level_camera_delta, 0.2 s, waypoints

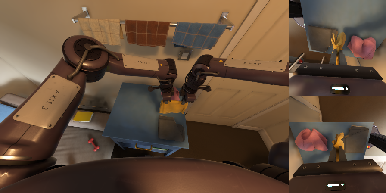R 251 530 353, 0 100 1, -5 1 -100, 8. L 140 529 357, 17 99 -1, 4 0 100, 7. Base. Camera 743, 0 80 60, 100 0 0

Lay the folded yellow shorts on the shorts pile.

R509501497500506499496 L510501502500506499499 B500500500
